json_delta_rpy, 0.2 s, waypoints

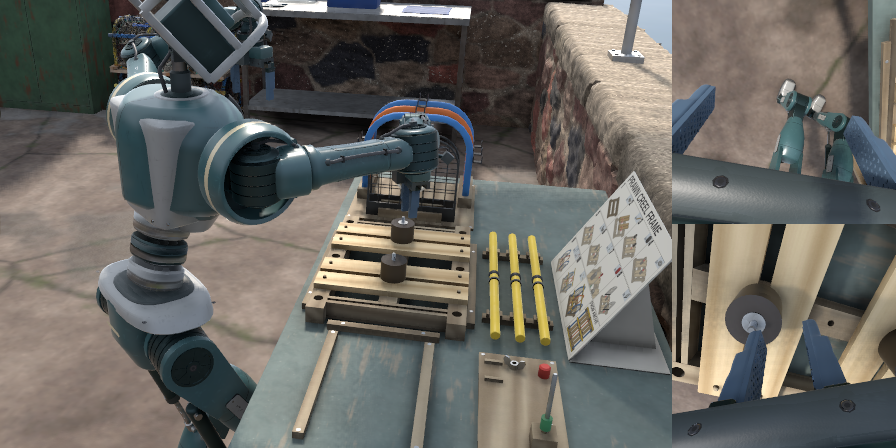R 559 -86 141, 0 0 -100, -32 -95 0, 32. L 400 363 358, 0 -1 -100, 26 -97 1, 110. Base. Camera -523 -1183 826, 56 71 -43, 79 -61 2

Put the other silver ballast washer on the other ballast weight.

{"right": {"position": {"x": -16.6, "y": -47.4, "z": -4.0}, "rotation": {"roll": 0.0, "pitch": 0.0, "yaw": 1.5}}, "left": {"position": {"x": -0.2, "y": -0.2, "z": 0.5}}, "base": {"forward": 0.1, "left": -0.1, "turn_left": 0.0}}
